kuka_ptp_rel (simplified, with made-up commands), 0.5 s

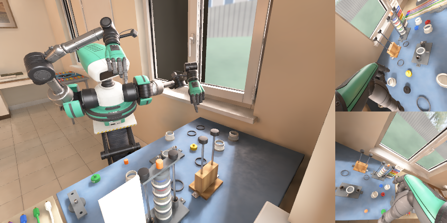R joints 155 13 -79 84 -80 104 -106, 427 53 432, 0 0 -100, 100 0 0, 72, tips 15 -12 123, 16 105 124, 6 43 75, -10 40 66, -21 39 60. L joints 116 111 -68 125 102 -82 -2, 389 419 220, -2 9 -100, -96 29 4, 72, tips 15 12 123, 15 -106 124, 6 -44 74, -10 -40 67, -21 -39 60. Torso joints 126. Base. Camera 1146 -37 583, -85 33 -41, 38 92 -5

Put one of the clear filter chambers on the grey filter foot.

R: PTP_REL {A1 -0.08, A2 0.01, A3 -0.04, A4 0.06, A5 -0.02, A6 -0.06, A7 0.03}
L: PTP_REL {A1 8.06, A2 2.11, A3 -11.06, A4 1.70, A5 0.87, A6 2.99, A7 -1.62}
L: GRIP(71.8)
